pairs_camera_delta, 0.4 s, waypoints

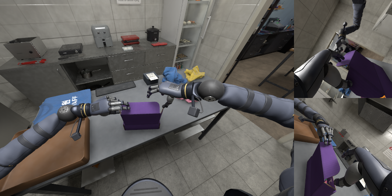R 47 12 469, -37 46 81, -80 -61 -1, 73, tips 15 3 124, 23 90 126, 6 91 125, -10 40 66, -21 39 60. L -122 57 485, 70 10 71, -68 39 62, 73, tips 15 -3 124, 24 -91 126, 6 -91 125, -10 -40 66, -22 -39 59. Base. Camera 1418, 0 -72 -70

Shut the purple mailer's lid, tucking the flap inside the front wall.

R: position x=+14 y=+6 z=-1 rotation rx=+10.8 ry=-11.3 rz=-2.5 thumb thumb_x=+0 thumb_y=+0 thumb_z=-1 index index_x=+0 index_y=+0 index_z=+0 middle middle_x=+0 middle_y=+0 middle_z=+0 ring ring_x=+0 ring_y=+0 ring_z=+0 little little_x=+0 little_y=+0 little_z=+0 | L: position x=+0 y=+0 z=+0 rotation rx=-0.2 ry=+0.0 rz=+0.3 grip=-1 thumb thumb_x=-1 thumb_y=+0 thumb_z=+0 index index_x=+1 index_y=+0 index_z=+0 middle middle_x=+0 middle_y=+0 middle_z=+0 ring ring_x=+0 ring_y=-1 ring_z=+0 little little_x=+0 little_y=+0 little_z=+0 | base forward=+0 left=+0 turn_left=-0.1
